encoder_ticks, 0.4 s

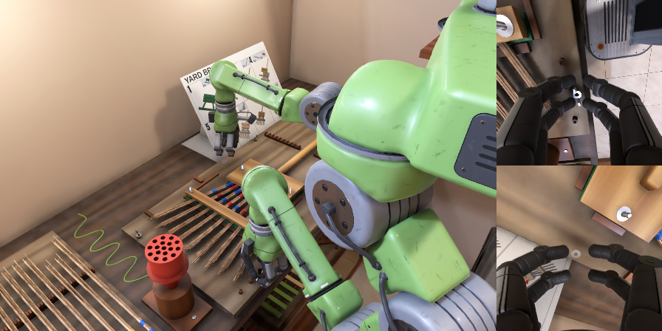R joints -4 34 47 17 42 -121 -75, 653 -155 67, 0 1 -100, -51 86 0, 22, tips 18 -19 130, 18 19 131, -18 19 131, -18 -19 131. L joints -18 -54 66 105 112 157 121, 293 126 40, 0 0 -100, -99 17 0, 9, tips 18 12 147, 18 -13 147, -18 -12 146, -18 13 147. Torso joints 659. Base. Camera -34 554 748, 52 -61 -60, -77 -64 -2
2000,2435,2582,2239,2521,676,1196,22,18,-19,130,18,19,131,-18,19,131,-18,-19,131,1838,1432,2794,3240,3328,3832,3425,9,18,12,147,18,-13,147,-18,-12,146,-18,13,147,659,0,0,2048

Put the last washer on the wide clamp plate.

2008,2434,2526,2257,2480,740,1153,23,18,-20,130,18,19,131,-18,19,131,-18,-19,131,1837,1417,2814,3231,3339,3818,3438,9,18,12,147,18,-13,147,-18,-12,147,-18,12,147,658,0,0,2048
